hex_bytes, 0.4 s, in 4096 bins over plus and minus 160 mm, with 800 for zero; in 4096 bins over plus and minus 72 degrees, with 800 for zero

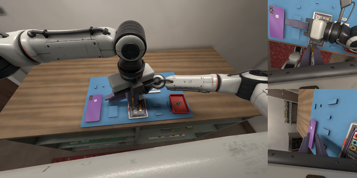R -126 452 261, -90 44 -7, 44 90 4, 20. L -6 372 202, 0 100 0, 90 0 43, 10. Base. Head -8 54. Camera 507, 0 81 58, 100 0 0

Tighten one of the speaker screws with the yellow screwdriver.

800800800800800800D7F7F77F782380380545CFFF800800800800800
